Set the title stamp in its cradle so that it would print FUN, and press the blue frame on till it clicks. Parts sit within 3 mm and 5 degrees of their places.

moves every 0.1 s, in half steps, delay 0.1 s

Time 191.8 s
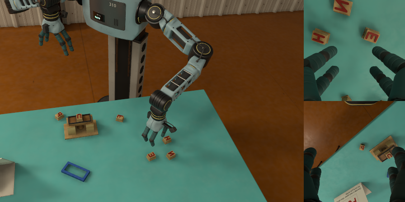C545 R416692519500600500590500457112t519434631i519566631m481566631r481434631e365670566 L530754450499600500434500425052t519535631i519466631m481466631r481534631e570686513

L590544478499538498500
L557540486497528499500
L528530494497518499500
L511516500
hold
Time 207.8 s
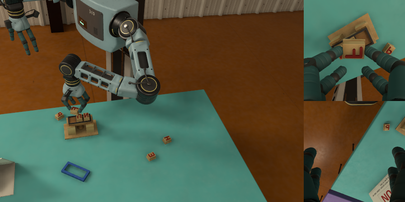C545 R382692519500600500571500430112t519434631i519566631m481566631r481434631e349670580 L440736474502600499402502518029t519522631i519476631m481479630r481520631e514693460

L475502494495402498500t500495499i500510497m500506499r500494498e462504494
L475504494493400498500m500504499e461496493
L475504496490400497500t500496500i500506499m500501500r500499500e463492492
L477508495491400499500t500497499i500505499m500498500r500502501e464498496
L477510495489400500500t500497499i500504499m500497501r500503501e468494494
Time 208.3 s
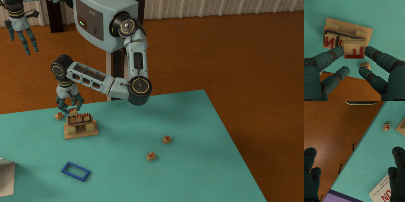C545 R382692519500600500571500430112t519434631i519566631m481566631r481434631e349670579 L435737472505600497412504454028t519522631i519478631m481484630r481515629e506694459

L480516497489400500500t500498499i500503499m500496501r500503501e471500497
L482518496489400500500r500503501
L487522498489400500500e477506502
L489522500488402502500m500498500r500502500e481502500
L494520500488410502500i500503500e485502501
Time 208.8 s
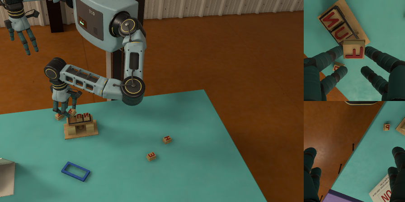C545 R382692519500600500571500430112t519434631i519566631m481566631r481434631e349670580 L431741471510599495474498403029t519522631i519477631m481481631r481519631e500695459

L496518499488420502500e488508502
L499514503492440501500t500497499i500507498m500503499r500498499
L501510502494458500500t500495499i500510497m500505499r500495499
L501504502496478501500m500505499r500495499
L501500502498490501500m500504499r500496499
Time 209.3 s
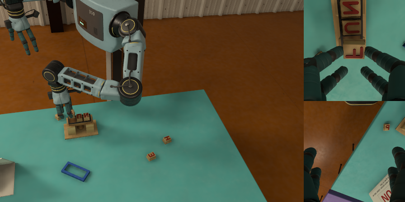C545 R382692519500600500571500430112t519434631i519566631m481566631r481434631e349670579 L430745470512599494523491403028t519522631i519477631m481482630r481518630e498696459

Li500507499m500501500r500499500
Lt500497499i500505499m500498500r500502500
Li500504499m500497501r500503501
L503504501t500498500i500503499m500496501r500504501
L503518501
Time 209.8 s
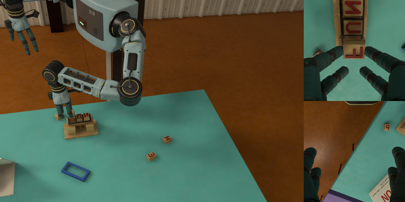C545 R382692519500600500571500430112t519434631i519566631m481566631r481434631e349670579 L430745471512599494525491404028t519522631i519477631m481482630r481517630e498696459

L503532501502500499500
L501534502i500503499m500498500r500502500
L501530502t500498499
L499518504
L498510505i500503500
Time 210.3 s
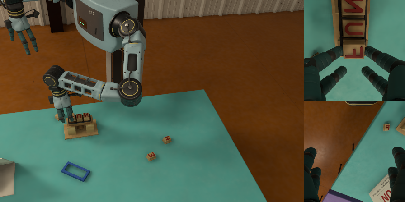C545 R382692519500600500571500430112t519434631i519566631m481566631r481434631e349670580 L430751470513599495525492404029t519522631i519476631m481479630r481520630e499698460

L499504504503498508500t500496499i500507498m500503499r500496499
L504504501507498514500t500493498i500512497m500509498r500491498
L508504499509500520500t500492498i500514496m500510498r500490498
L510502499509500520500i500512497m500507498r500494498
Lt500494499i500509498m500501500r500499500
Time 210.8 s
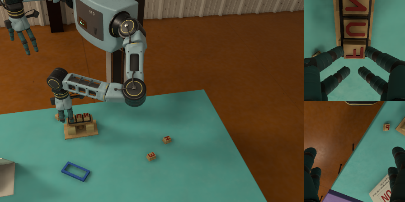C545 R382692519500600500571500430112t519434631i519566631m481566631r481434631e349670580 L430752471506600498526496404027t519521631i519478631m481485629r481514629e503698460

Lt500496499i500506498m500496501r500504501
L500500500501500502500i500505499m500494502r500506502
Lt500497500i500504499m500494502
Lt500498499i500504499r500504501
Li500503499
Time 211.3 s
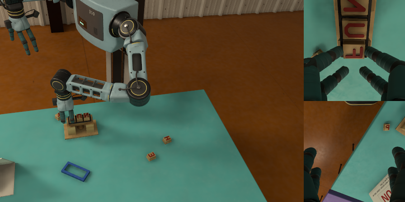C545 R382692519500600500571500430112t519434631i519566631m481566631r481434631e349670580 L431752470500600500526500403028t519522631i519477631m481483630r481517630e507697460

L501496504t500499500i500501500m500501500r500499500
L501494502t500501500i500499500m500501499r500499499
L501488502t500503500i500497500m500499499r500501500
L501480502t500505500i500495500m500494500r500506500
L501468502t500517500i500483500m500481501r500520501
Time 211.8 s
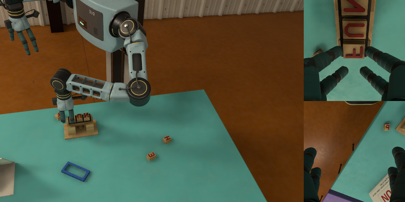C545 R382692519500600500571500430112t519434631i519566631m481566631r481434631e349670579 L431751470500600500526500403033t519524631i519475631m481482630r481518630e507697460

L502460495500502500500t500527500i500473499m500469501r500531501
L511464466500506500500t500522500i500478500r500527501
L519476434500512500500i500487499
L531494396500522500500
L536510370500532500500r500504500
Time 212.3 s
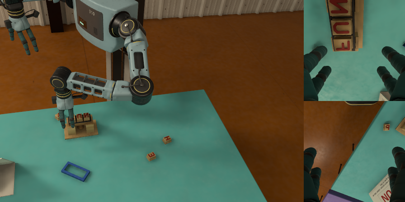C545 R382692519500600500571500430112t519434631i519566631m481566631r481434631e349670580 L433745463500600500522500402084t519550631i519450631m481452631r481548631e509694459

L542522355500542500500m500498500
L543532353498548501500
L542544355498552501500
L540554362496554499500
L535564383496550499500
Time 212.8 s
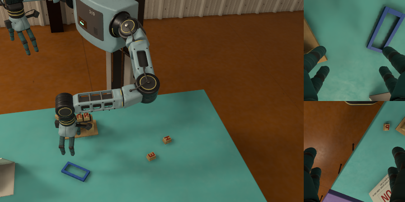C545 R382692519500600500571500430112t519434631i519566631m481566631r481434631e349670580 L442751433500600502489502401085t519551631i519449631m481449631r481551632e514690459

L526566408496544499500
L518560443496534501500
L511548471496524501500
L506530492
hold
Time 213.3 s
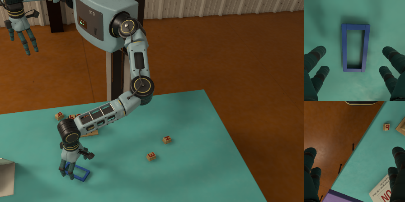C545 R382692519500600500571500430112t519434631i519566631m481566631r481434631e349670580 L447764417500600501462501407085t519551631i519449631m481449631r481551632e509693459

hold
hold
L499502503i500502500m500502500
L499518503t500489500i500513500m500512500r500489500
L499536504m500512500
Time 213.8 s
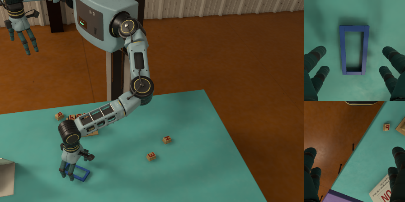C545 R382692519500600500571500430112t519434631i519566631m481566631r481434631e349670580 L447765417500600500462500408084t519550631i519450631m481450631r481551632e509694459

L499542504t500489499i500512500m500512500r500490499
L499536504t500489500i500512500m500512500r500490500
L501522502t500490500i500505500m500506500r500489500
Lt500495500i500505500m500505500r500495500
L501502502t500496500i500504500m500504500r500495500
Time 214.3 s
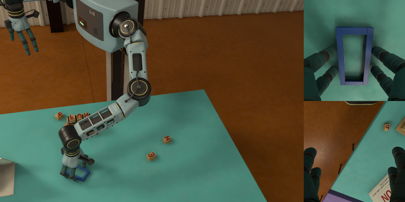C545 R382692519500600500571500430112t519434631i519566631m481566631r481434631e349670580 L446773417500600500462500408050t519532631i519466631m481466631r481534631e507697460

Lt500495499i500508499m500508499r500492499
Lt500483496i500524494m500524494r500476494
Lt500474491i500537486m500537486r500463486
Lt500477493i500534488m500534488r500467488
L501496502t500483496i500527492m500527492r500475493
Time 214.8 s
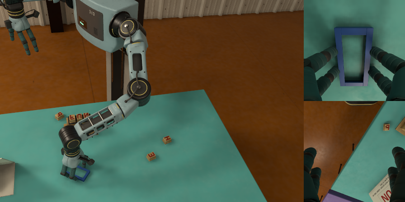C545 R382692519500600500571500430112t519434631i519566631m481566631r481434631e349670580 L446773417500600500462500408045t519529630i519468631m481469631r481530631e507697460

L501480504500496500500t500487497i500523494m500522494r500480495
L500456511500492500500t500489498i500519495m500519495r500484496
L499426526497484499500t500490498i500517496m500517496r500485496
L498406547497476499500m500516497r500486497
L496396578498468501500
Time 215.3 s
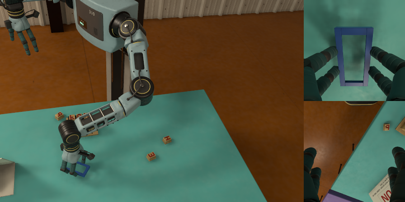C545 R382692519500600500571500430112t519434631i519566631m481566631r481434631e349670580 L446765419500600499467499406046t519530630i519468631m481469631r481531631e509695460

L494396608500462500500m500517496
L494408632500458500500i500518496r500485496
L493422647502456499500t500489498
L495442657502456499500e513486502
L493458660502458499500e500496500
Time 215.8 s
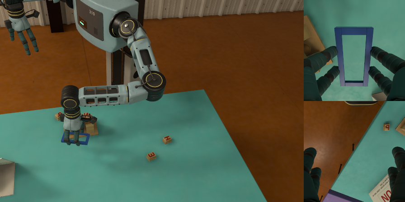C545 R382692519500600500571500430112t519434631i519566631m481566631r481434631e349670579 L445746443500600497496497400046t519530630i519468631m481469631r481531631e519688460

L494476651502460499500e487504498
L494492632502464499500m500518496r500484497e480518499
L497506599502472499500
L498514565502482499500
L498514535502490499500
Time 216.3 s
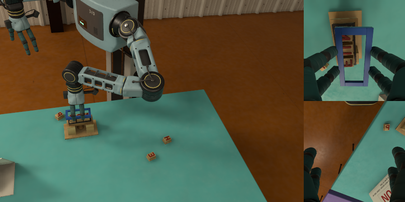C545 R382692519500600500571500430112t519434631i519566631m481566631r481434631e349670580 L443742471501600496522496403046t519530631i519468631m481469631r481531631e518689460

L500508517
hold
hold
hold
L499520504496500499500
L499540504491500499500
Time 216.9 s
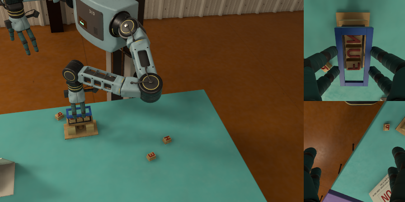C545 R382692519500600500571500430112t519434631i519566631m481566631r481434631e349670580 L443744474501600497525497403046t519530631i519468631m481469631r481531631e517691460

L500546506
L501534504
L502518499
L501508497500500500500
L503504497508500504500
